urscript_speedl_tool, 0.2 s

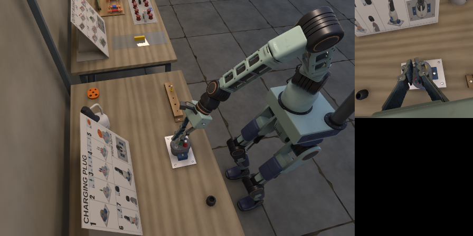R 34 870 558, -50 84 -21, -37 1 93, 8. Base. Camera 999, 3 79 61, 100 -4 0

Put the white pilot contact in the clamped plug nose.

speedl(in_tool([-0.033, 0.001, 0.051, 0.00, 0.00, 0.00]), a=5)
rq_move(255)
set_base([0.000, 0.000, 0.00])
